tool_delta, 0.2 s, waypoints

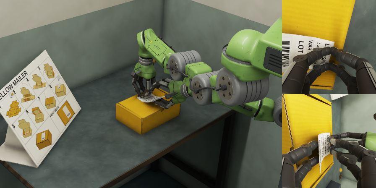R 101 949 1632, -68 48 56, -32 -88 36, 41, tips 18 -29 147, 18 28 147, -18 28 147, -18 -28 147. L 43 984 1699, -3 100 3, -78 -4 63, 0, tips 18 7 145, 18 -2 144, -18 -4 144, -18 5 145. Base. Camera 1876, 2 50 86, 100 -3 0

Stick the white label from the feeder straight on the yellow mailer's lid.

R501498502500499501491t500506500i500495500m500495500r500505500 L501499508501501500500t500477487i500531479m500533478r500465477 B500500500
